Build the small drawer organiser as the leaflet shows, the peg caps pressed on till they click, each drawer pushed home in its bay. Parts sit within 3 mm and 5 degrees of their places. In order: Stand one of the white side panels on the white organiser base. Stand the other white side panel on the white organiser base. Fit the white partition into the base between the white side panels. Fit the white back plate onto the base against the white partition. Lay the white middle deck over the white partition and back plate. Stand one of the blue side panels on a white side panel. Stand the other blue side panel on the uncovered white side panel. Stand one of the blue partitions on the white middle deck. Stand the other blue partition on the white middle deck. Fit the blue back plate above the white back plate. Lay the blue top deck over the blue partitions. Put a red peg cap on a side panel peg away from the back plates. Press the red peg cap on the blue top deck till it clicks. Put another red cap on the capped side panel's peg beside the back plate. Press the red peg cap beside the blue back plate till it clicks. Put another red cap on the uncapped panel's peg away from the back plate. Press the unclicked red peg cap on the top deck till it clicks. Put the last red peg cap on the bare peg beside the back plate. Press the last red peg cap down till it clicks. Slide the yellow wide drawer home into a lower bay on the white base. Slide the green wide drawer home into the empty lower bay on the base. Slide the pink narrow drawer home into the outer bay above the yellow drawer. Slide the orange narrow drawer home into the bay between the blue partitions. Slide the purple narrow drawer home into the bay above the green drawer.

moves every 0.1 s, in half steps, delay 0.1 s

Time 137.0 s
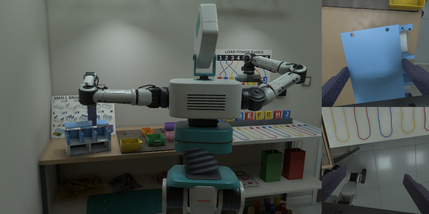C511 R632575668500600500600500494128e676527610 L400604646500600500541500409119e414551573

L516502463
L517502461
L513506470
L508510483
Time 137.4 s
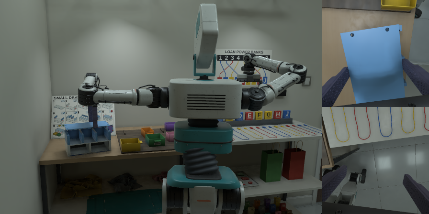C511 R632575668500600500600500494128e676527610 L403605639500600500542500409119e416550565

L504514493
L500516498
L500518500e500504500
L500518500e500506498
